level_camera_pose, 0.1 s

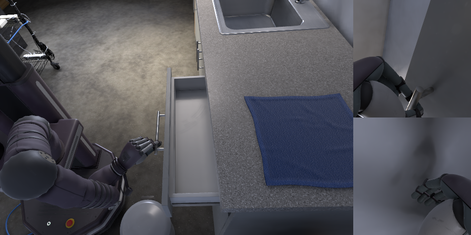R -790 333 89, 95 9 -29, -30 41 -86, 114, tips 15 -24 137, 21 109 141, 4 109 141, -13 110 136, -28 111 118. L -119 697 413, 73 27 63, -34 94 0, 0, tips 16 -39 139, 16 -45 139, 7 -37 65, -9 -37 58, -23 -35 52. Camera 1489, -6 79 61, 100 7 0
R302583272595509471470541414114t500500500i500500500m500500500r500500500l500500500 L470674353573527563466594500000t500500500i500500500m500500500r500500500l500500500

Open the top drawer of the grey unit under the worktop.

L458674353565525572465594500000t502478491i504520489
